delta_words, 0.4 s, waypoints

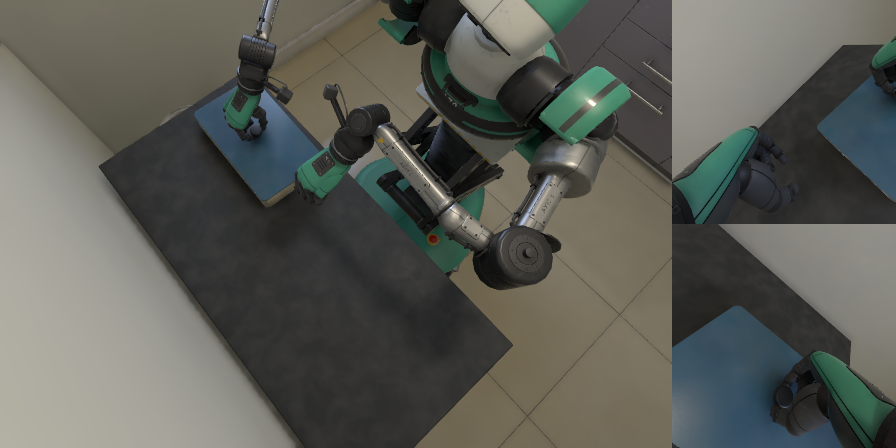R -191 866 555, 16 98 13, -74 20 -64, 11, tips 15 27 124, 16 61 124, 6 45 63, -10 43 56, -22 42 51. L -37 783 363, 0 100 0, 86 0 50, 17, tips 15 -24 124, 15 -69 126, 7 -43 74, -10 -40 66, -21 -39 59. Base. Camera 936, 1 94 34, 100 -1 0

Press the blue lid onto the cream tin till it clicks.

R right 5 down 19 away 4 tipaway 1 tipright 1 close 11t501517495i502487495m500500500r500500500l500500500 L left 2 tipaway 0 close 1t500500500i500500500r500500499l500500500 B500500500
